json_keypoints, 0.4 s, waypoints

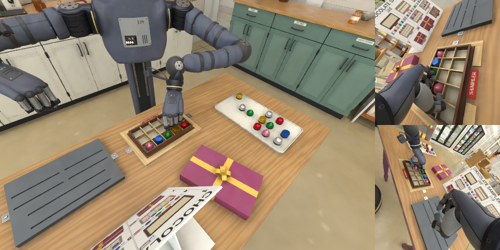R 500 -300 179, 0 0 -100, 50 87 0, 0, tips 17 35 107, 18 58 108, 7 43 74, -10 40 66, -21 39 60. L 483 46 4, 0 0 -100, -92 39 0, 20, tips 17 -22 106, 17 -72 108, 7 -44 74, -10 -40 66, -21 -39 59. Base. Camera 966 -67 515, -64 26 -72, 33 94 4
{"right": {"points": [500.5, -299.9, 299.1, 495.4, -308.6, 179.1, 505.6, -290.9, 179.1], "thumb": [17.2, 35.2, 106.7], "index": [18.3, 58.1, 108.1], "middle": [6.5, 43.1, 73.9], "ring": [-10.1, 40.1, 65.8], "little": [-21.1, 38.8, 59.6]}, "left": {"points": [482.9, 45.8, 124.3, 464.0, 53.7, 4.4, 501.2, 38.0, 4.3], "thumb": [16.9, -22.3, 106.1], "index": [16.7, -71.7, 108.1], "middle": [6.7, -43.6, 73.9], "ring": [-9.8, -39.9, 66.1], "little": [-21.3, -39.1, 59.5]}, "base": [0.0, 0.0, 0.000]}

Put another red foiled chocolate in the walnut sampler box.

{"right": {"points": [500.5, -299.7, 299.2, 495.2, -308.7, 179.2, 505.7, -290.5, 179.2], "index": [18.2, 58.0, 108.1], "middle": [6.5, 43.9, 73.8], "ring": [-10.2, 40.4, 65.3], "little": [-21.6, 39.5, 58.9]}, "left": {"points": [484.6, 50.8, 146.8, 465.1, 59.0, 26.9, 503.5, 42.7, 26.8], "thumb": [17.0, -21.8, 106.2], "index": [16.7, -72.7, 107.1], "middle": [6.7, -43.6, 74.0], "ring": [-9.8, -39.9, 66.2], "little": [-20.9, -39.1, 58.9]}, "base": [-0.2, 0.0, 0.000]}
